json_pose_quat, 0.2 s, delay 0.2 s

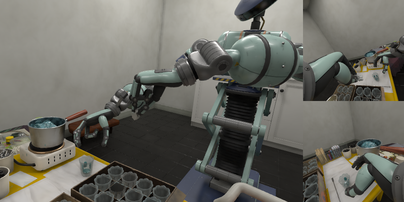R 671 -365 592, 51 44 -74, 65 -76 0, 67, tips 15 7 124, 24 87 125, 6 90 125, -10 40 66. L 699 -160 763, 7 -37 -93, -52 78 -35, 0, tips 14 -37 125, 17 -54 126, 7 -45 64, -10 -42 57. Camera 1086 119 896, -83 -51 -22, -54 84 8
{"right": {"position": [0.671, -0.365, 0.592], "rotation": [0.126, -0.874, -0.325, -0.339], "gripper": 0.067, "thumb": [0.015, 0.007, 0.124], "index": [0.024, 0.087, 0.125], "middle": [0.006, 0.090, 0.125], "ring": [-0.010, 0.040, 0.066]}, "left": {"position": [0.699, -0.160, 0.763], "rotation": [0.017, 0.272, -0.943, 0.191], "gripper": 0.000, "thumb": [0.014, -0.037, 0.125], "index": [0.017, -0.054, 0.126], "middle": [0.007, -0.045, 0.064], "ring": [-0.010, -0.042, 0.057]}}

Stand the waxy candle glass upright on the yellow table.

{"right": {"position": [0.679, -0.366, 0.581], "rotation": [0.125, -0.874, -0.324, -0.339], "gripper": 0.052, "thumb": [0.016, 0.018, 0.124], "index": [0.024, 0.080, 0.125], "middle": [0.006, 0.082, 0.125], "ring": [-0.010, 0.041, 0.065]}, "left": {"thumb": [0.016, -0.047, 0.122], "index": [0.018, -0.045, 0.123], "ring": [-0.010, -0.042, 0.058]}}
